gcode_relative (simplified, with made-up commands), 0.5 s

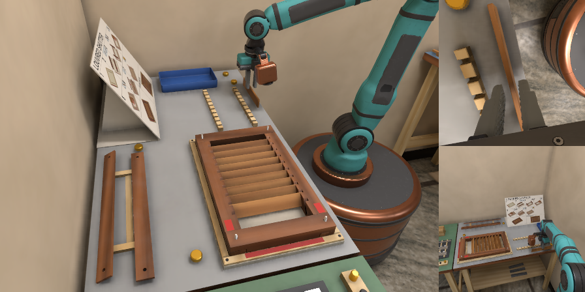R 492 -88 48, 0 0 -100, -100 -8 0, 18. Camera 793 966 607, -13 -77 -62, -99 16 2

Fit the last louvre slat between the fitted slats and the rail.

G91 G1 X-0.3 Y-0.4 Z-6.5 A0.2 B-0.1 C0.0 S17.9
